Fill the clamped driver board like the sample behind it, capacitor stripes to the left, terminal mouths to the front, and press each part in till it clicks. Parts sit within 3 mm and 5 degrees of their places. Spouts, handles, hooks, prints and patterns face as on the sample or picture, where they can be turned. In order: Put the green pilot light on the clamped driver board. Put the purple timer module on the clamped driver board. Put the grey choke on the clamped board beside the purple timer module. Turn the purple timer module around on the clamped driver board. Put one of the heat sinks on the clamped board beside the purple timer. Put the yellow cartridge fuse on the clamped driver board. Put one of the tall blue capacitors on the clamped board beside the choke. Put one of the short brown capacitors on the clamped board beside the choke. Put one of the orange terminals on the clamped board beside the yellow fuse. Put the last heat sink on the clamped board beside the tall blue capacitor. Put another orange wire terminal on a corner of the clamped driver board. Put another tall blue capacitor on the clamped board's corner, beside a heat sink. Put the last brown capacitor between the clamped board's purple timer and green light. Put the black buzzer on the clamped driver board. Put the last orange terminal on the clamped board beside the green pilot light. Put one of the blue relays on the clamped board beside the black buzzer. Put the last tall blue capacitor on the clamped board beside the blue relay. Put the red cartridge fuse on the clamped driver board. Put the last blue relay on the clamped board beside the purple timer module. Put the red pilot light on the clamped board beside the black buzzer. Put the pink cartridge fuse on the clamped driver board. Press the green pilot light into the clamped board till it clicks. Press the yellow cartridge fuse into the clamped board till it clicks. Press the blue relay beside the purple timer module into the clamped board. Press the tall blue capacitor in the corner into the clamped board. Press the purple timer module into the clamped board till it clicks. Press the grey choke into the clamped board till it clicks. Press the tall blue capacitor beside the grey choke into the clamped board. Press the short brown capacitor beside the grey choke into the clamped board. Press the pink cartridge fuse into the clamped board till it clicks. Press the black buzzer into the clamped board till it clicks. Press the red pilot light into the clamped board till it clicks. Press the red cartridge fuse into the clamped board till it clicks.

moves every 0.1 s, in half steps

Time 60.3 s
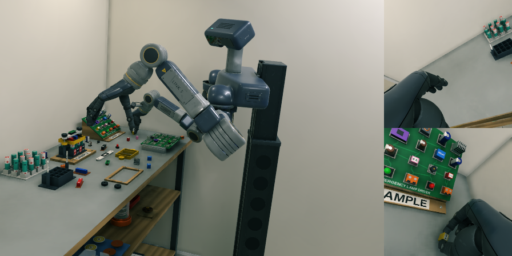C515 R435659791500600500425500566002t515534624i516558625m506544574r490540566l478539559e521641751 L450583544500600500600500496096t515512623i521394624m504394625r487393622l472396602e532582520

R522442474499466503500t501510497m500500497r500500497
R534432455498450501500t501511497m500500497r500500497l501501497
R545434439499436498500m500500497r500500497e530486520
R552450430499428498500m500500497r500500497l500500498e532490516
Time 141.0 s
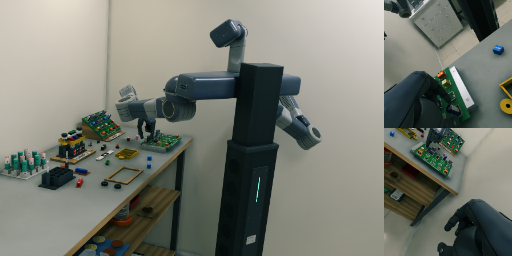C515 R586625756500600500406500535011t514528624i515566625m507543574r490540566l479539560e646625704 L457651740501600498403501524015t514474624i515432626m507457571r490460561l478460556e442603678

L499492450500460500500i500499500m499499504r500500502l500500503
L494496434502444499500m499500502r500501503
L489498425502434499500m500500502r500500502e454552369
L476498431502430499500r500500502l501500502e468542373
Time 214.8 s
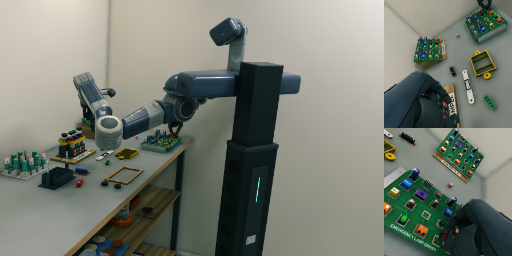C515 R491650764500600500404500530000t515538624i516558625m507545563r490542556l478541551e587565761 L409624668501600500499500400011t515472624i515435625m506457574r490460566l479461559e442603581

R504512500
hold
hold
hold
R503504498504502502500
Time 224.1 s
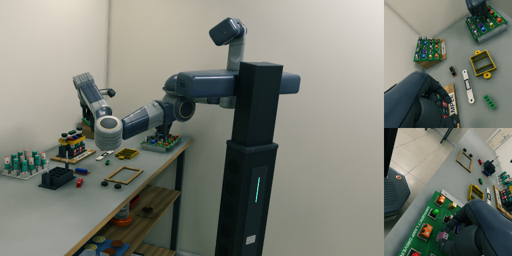C515 R480654756499600499469499405001t516535624i516558625m507545563r490543556l478541551e556599757 L409624668501600500499500400011t515472624i515435625m506457574r490460566l479461559e442603581

hold
hold
Rt501508498i501492498
R502498499t500503499i500497499
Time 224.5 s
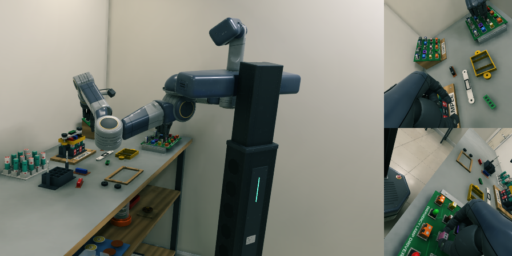C515 R480654756499600499469499405001t516535624i516559626m507545563r490543556l478541551e556599757 L409624668501600500499500400011t515472624i515435625m506457574r490460566l479461559e442603581

Rt500499500i500501500
R503498498t500498500i500502500
Rt500497500i500503500
R503496501t500496500i499504500
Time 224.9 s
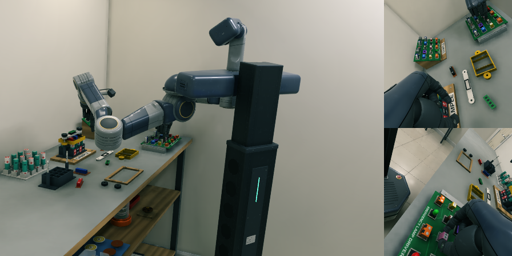C515 R480654756499600499469499405005t515533624i516561626m507545563r490543556l478541551e556599757 L409624668501600500499500400011t515472624i515435625m506457574r490460566l479461559e442603581

R503486501t500496500m500499505r500498504l500499501
R503472498m500499504l501498505
R503450498m499499508r500498507l500499504
R503436498r500500504l500499503
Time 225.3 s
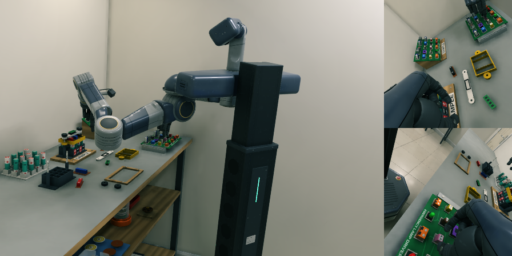C515 R480648756499600499469499405010t515529624i515565626m507543568r490541561l478540555e557596758 L409624668501600500499500400011t515472624i515435625m506457574r490460566l479461559e442603581

R502448499m500501504r499500504l500500502
R503474501500502500500m500500502
R503490501m500500502r500500502l501500502
Rm500500502
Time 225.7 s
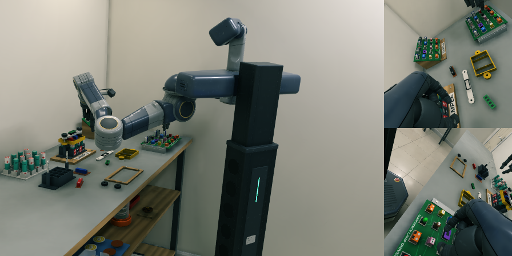C515 R480641756499600500468499405010t515529624i515565626m506543573r490541564l478539557e557593758 L409624668501600500499500400011t515472624i515435625m506457574r490460566l479461559e442603581

Rr500499501l500500502
Rr500499501l500500502
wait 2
Rt504501500i499505500m500500501
Rt527514497i499522500m499500514r500499505l500500501
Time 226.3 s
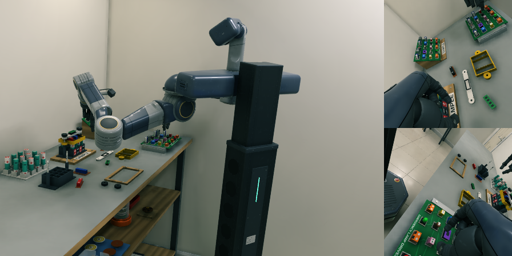C515 R480641756499600500468499405011t519530625i515568626m507543575r490540566l479539560e557593759 L409624668501600500499500400011t515472624i515435625m506457574r490460566l479461559e442603581

Rt546532485i502549492m497529546r498509535l499500516
Rt544549469i508565477m495582544r494552553l493522540
Rt519555458i509551474m497601512r493595530l483565535
Rt495545463i509527481m501573484r494587499l482579507
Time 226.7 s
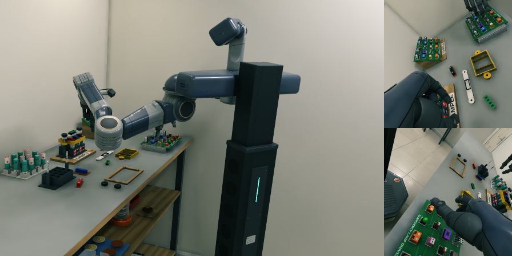C515 R480641756499600500468499405033t569587588i523637604m502633618r483613619l467583605e557593759 L409624668501600500499500400011t515472624i515435625m506457574r490460566l479461559e442603581

Rt488525480i505510491r499547482l488557485
Rt491507496i502499501m502505495l497522485
Rt497493507i494477519m500478513r501494504l499504496
Rt494478513i491445529m500431515r502456516l501484511
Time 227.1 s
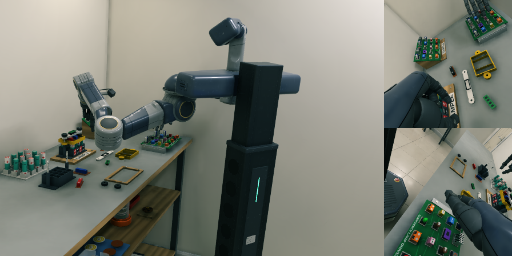C515 R480641756499600500468499405017t557597581i522628612m504632618r483632609l460620588e557593759 L409624668501600500499500400011t515472624i515435625m506457574r490460566l479461559e442603581

Rt484465511i492421521m501405481r505414496l510441513
Rt471457500i498432506m502427454r506417459l517422482
Rt473465493i501462497m502469456r505454447l514443459
Rt481478493r502489466l510480465
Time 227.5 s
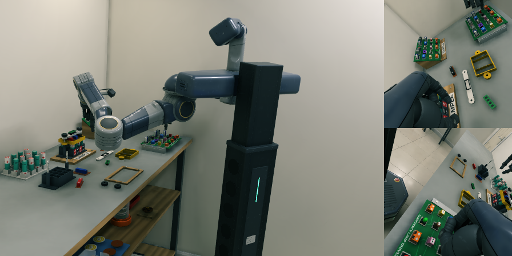C515 R480641756499600500468499405000t529550585i517552626m506544578r490540572l477539568e557593759 L409624668501600500499500400011t515472624i515435625m506457574r490460566l479461559e442603581

Rt490489497i500497499m500499493
Rt497498498i500497499l501500495
R505500497498500501500t498499498i500497499m500500499
R508498493494502501500
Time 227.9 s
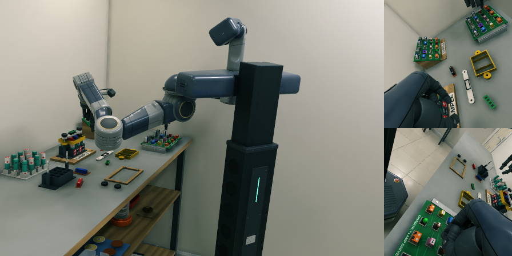C515 R480641755499600499468498405000t522545581i517548625m506543574r490540566l478538560e557594759 L409624668501600500499500400011t515472624i515435625m506457574r490460566l479461559e442603581

R514500487483506503500i500499500e514512504
R524504477468510505500e526528506
R531518473459512505500
R531538473460514507500
